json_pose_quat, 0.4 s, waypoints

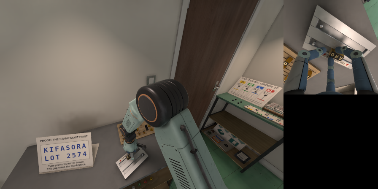R 399 117 43, -2 -2 -100, -35 94 -1, 28, tips 0 -22 147, 20 11 146, -19 11 146. Base. Camera 55 178 726, 80 -31 -52, -36 -93 0
{"arm": {"position": [0.399, 0.117, 0.043], "rotation": [0.012, 0.177, -0.984, 0.009], "gripper": 0.028, "thumb": [0.000, -0.022, 0.147], "index": [0.020, 0.011, 0.146], "middle": [-0.019, 0.011, 0.146]}, "base": [0.000, 0.000, 0.000]}

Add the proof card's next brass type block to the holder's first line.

{"arm": {"position": [0.441, 0.106, 0.067], "rotation": [0.011, 0.147, -0.989, 0.014], "index": [0.020, 0.011, 0.147], "middle": [-0.020, 0.011, 0.146]}}
